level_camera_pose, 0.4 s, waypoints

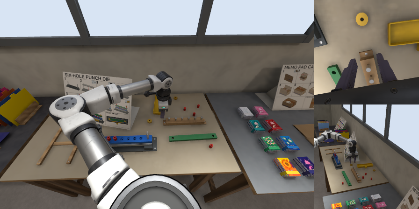R 29 523 454, 0 100 -1, -3 1 100, 40. Base. Camera 613, 0 71 71, 100 0 0
R507631363500600499497501600040 B500500500

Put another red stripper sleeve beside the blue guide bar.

R541635385500600500497500600040
